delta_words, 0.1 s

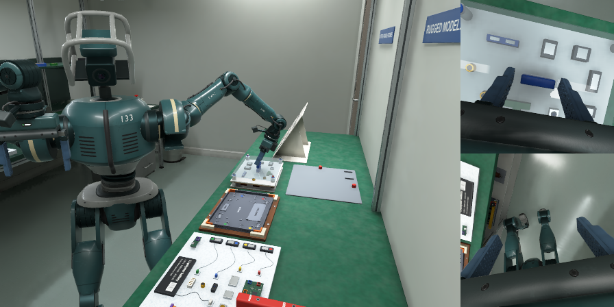R -441 271 696, 0 100 0, -95 0 -30, 110. L 139 525 1452, -39 92 10, 30 2 95, 64. Base. Camera 616, 0 32 95, 100 0 0

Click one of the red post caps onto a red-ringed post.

R right 0 L right 14 up 5 near 37 tipnear 6 cw 15 B500500500
